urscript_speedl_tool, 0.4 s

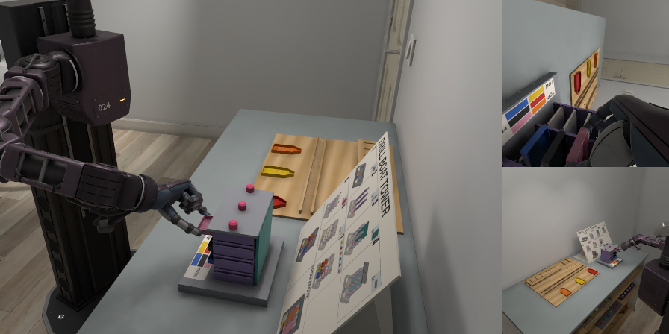R -89 475 671, 76 63 -16, 22 -2 97, 27, tips 12 13 104, 12 66 105, 6 37 53, -8 35 47, -18 35 43. Base. Camera 1419, 1 47 88, 100 -1 0

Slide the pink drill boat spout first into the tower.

speedl(in_tool([-0.023, -0.001, 0.036, 0.02, 0.02, 0.00]), a=5)
rq_move(216)
set_thumb([-0.002, -0.023, 0.005])
set_index([-0.003, 0.024, 0.005])
set_middle([0.000, 0.000, 0.000])
set_ring([0.000, 0.004, -0.002])
set_little([0.000, 0.000, 0.000])
set_base([0.000, 0.000, 0.000])
